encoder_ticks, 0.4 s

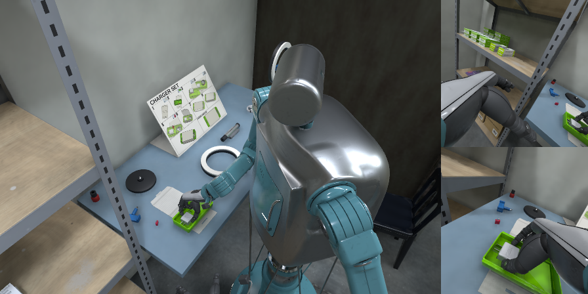R joints -2 22 -41 122 -28 -88 99, 364 -162 31, 28 22 -93, 65 -76 2, 24, tips 16 19 124, 16 72 126, 6 45 63. L joints -15 40 -11 122 63 -29 40, 372 151 126, 9 -87 -49, -99 -12 1, 96, tips 15 12 123, 21 -106 124, 4 -106 125. Torso joints 406. Base. Camera 391 576 1037, -16 -73 -67, -97 23 -1
2026,2293,1581,3440,1734,1050,3173,24,16,19,124,16,72,126,6,45,63,1877,2506,1927,3440,2759,1717,2499,96,15,12,123,21,-106,124,4,-106,125,406,0,0,2048

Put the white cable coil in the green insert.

2029,2292,1584,3457,1738,1033,3161,33,15,13,124,15,78,126,6,45,63,1877,2506,1928,3440,2759,1716,2499,96,15,12,123,21,-106,124,4,-106,125,406,0,0,2048
